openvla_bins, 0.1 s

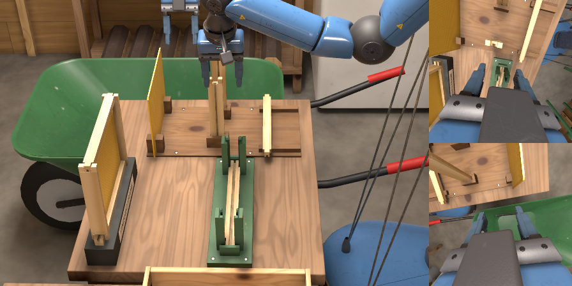R -85 -270 1858, 2 96 29, -100 0 7, 60. L 19 -141 1585, 5 69 72, 100 0 -7, 60. Base. Camera 1052, -4 -80 -60

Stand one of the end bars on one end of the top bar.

128 128 128 128 128 128 163 127 116 143 132 128 128 163 128 128 128
